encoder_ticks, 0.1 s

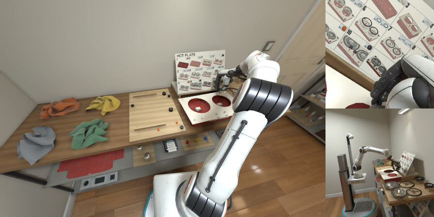R joints 38 28 72 13 67 -76, 672 -338 139, -1 0 -100, 99 14 -1, 13, tips 21 46 176, 34 79 178, 8 83 178, -14 61 80, -31 59 72. Torso joints 432. Base. Head -5 45. Camera 23 148 622, 70 -6 -71, -9 -100 0
2481,2370,2866,2196,2805,1182,13,21,46,176,34,79,178,8,83,178,-14,61,80,-31,59,72,432,0,0,2048,1991,2561

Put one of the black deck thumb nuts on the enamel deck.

2514,2464,2733,2178,2858,1155,0,24,68,169,32,68,174,8,72,173,-14,61,79,-31,59,72,432,0,0,2048,1991,2559
